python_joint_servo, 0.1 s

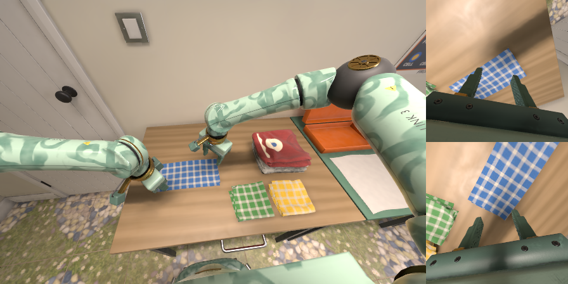R joints 106 18 -118 97 111 -68 -38, 482 -54 891, 7 9 -99, 73 68 11, 57. L joints 99 41 -111 128 89 -84 68, 404 143 896, 21 -5 -98, 74 66 13, 57. Torso joints 314. Base. Head -8 48. Camera 153 -11 1348, 66 -9 -74, -14 -99 0
right.servo_j([1.851, 0.323, -2.061, 1.690, 1.931, -1.186, -0.655])
right.gripper.move(0.057)
left.servo_j([1.727, 0.717, -1.940, 2.228, 1.554, -1.464, 1.179])
left.gripper.move(0.057)
torso.move(0.314)
base.move(0.000, 0.000, 0.000)
head.move(-0.139, 0.837)

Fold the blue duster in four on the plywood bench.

right.servo_j([1.806, 0.274, -2.016, 1.566, 2.007, -1.249, -0.866])
right.gripper.move(0.062)
left.servo_j([1.727, 0.666, -1.938, 2.191, 1.585, -1.477, 1.342])
left.gripper.move(0.062)
